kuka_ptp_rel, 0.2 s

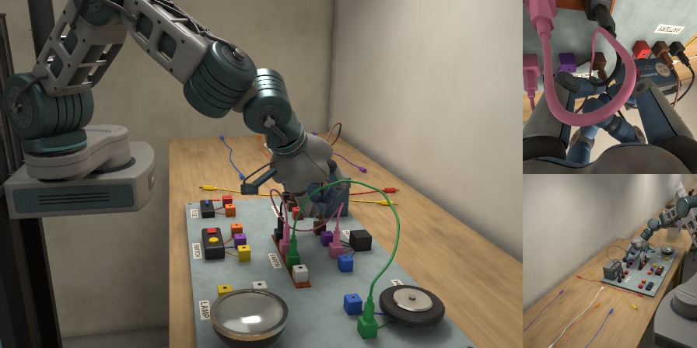R joints 105 -64 39 93 -49 30 -66, 493 -273 941, 49 44 -75, 36 69 63, 0, tips 0 -20 157, 10 0 157, 0 -23 109, -9 0 157. Torso joints 594. Base. Camera 250 -1026 1247, 16 93 -32, 99 -17 1

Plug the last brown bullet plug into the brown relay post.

PTP_REL {A1 1.15, A2 -1.18, A3 -0.47, A4 1.21, A5 0.66, A6 -1.40, A7 -1.56}
SET_thumb({thumb_x 0.0, thumb_y 0.2, thumb_z 1.0})
